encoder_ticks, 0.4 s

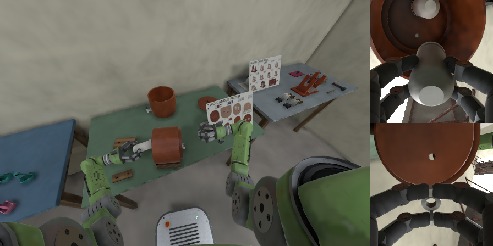R joints 29 11 10 80 141 -145 -93, 499 -162 210, 15 97 -18, -92 21 34, 0, tips 19 -7 130, 18 7 130, -18 7 130, -18 -8 130. L joints 33 8 21 49 145 -144 -135, 494 187 157, 21 -98 4, 98 21 0, 26, tips 18 21 145, 18 -21 145, -18 -22 145, -18 22 145. Torso joints 734. Base. Head -10 50. Camera 109 -13 796, 63 -11 -77, -17 -98 0
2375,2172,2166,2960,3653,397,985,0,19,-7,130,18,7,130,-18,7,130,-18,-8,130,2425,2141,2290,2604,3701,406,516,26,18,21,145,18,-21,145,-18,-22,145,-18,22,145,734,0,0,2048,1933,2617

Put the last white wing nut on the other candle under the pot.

2332,2190,2145,2923,3648,422,934,0,19,10,117,18,-20,108,-18,-21,103,-18,21,102,2409,2145,2287,2602,3695,414,509,11,17,-8,132,23,21,120,-14,22,117,-14,-22,119,734,0,0,2048,1934,2616
